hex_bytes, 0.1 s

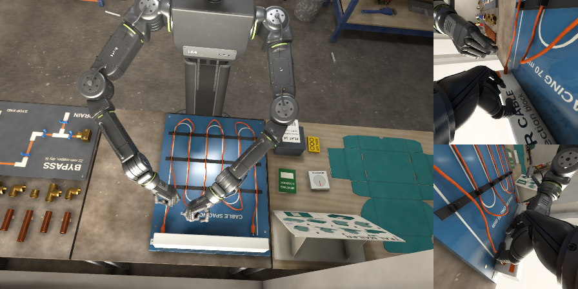R -91 1053 290, -2 87 -50, 100 0 -4, 13, tips 14 22 90, 14 58 91, 6 36 63, -8 34 55, -18 32 50. L 17 1052 228, -2 70 -71, 100 0 -3, 13, tips 14 -21 91, 15 -57 91, 5 -37 62, -8 -34 55, -18 -33 50. Base. Camera 1137, 8 89 46, 100 -9 0

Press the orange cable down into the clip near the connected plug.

8A08127BD809870813D66800800800800800800800800800800800800800800800800800800800800800D75800800800800800800800800800800800800800800800800800800
